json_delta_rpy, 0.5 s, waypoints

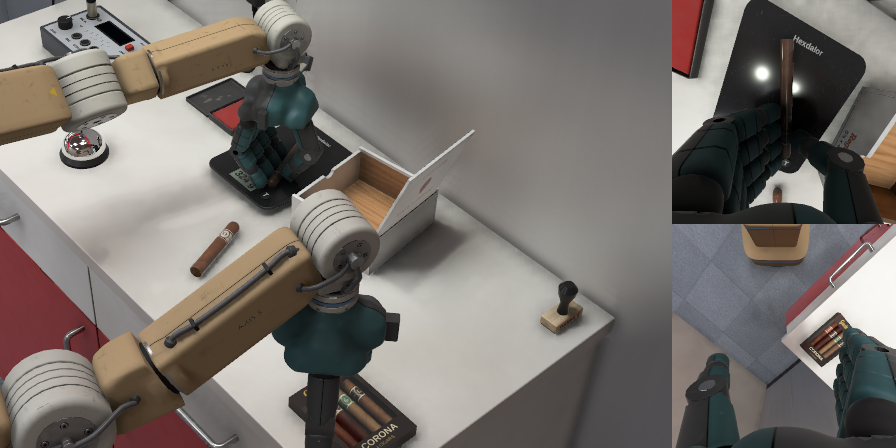R 627 70 207, -1 0 -100, 0 100 0, 156, tips 0 -96 181, 43 93 184, 14 93 184, -14 93 184, -43 93 184. L 512 714 45, -1 0 -100, 95 -32 -1, 11, tips 0 22 180, 43 -15 184, 14 -15 184, -14 -15 184, -43 -15 184. Camera 647 -777 1239, -2 75 -66, 100 6 5

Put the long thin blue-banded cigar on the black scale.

{"right": {"position": {"x": -0.1, "y": 0.6, "z": -0.1}, "rotation": {"roll": 0.1, "pitch": -0.1, "yaw": 0.0}}, "left": {"position": {"x": -0.3, "y": 0.3, "z": 1.2}, "rotation": {"roll": 0.7, "pitch": -0.3, "yaw": -0.1}, "grip": 0.15, "thumb": {"thumb_x": 0.0, "thumb_y": 7.5, "thumb_z": 0.2}, "index": {"index_x": 0.0, "index_y": -8.4, "index_z": 0.1}, "middle": {"middle_x": 0.0, "middle_y": -8.4, "middle_z": 0.1}, "ring": {"ring_x": 0.0, "ring_y": -8.4, "ring_z": 0.1}, "little": {"little_x": 0.0, "little_y": -8.5, "little_z": 0.1}}}
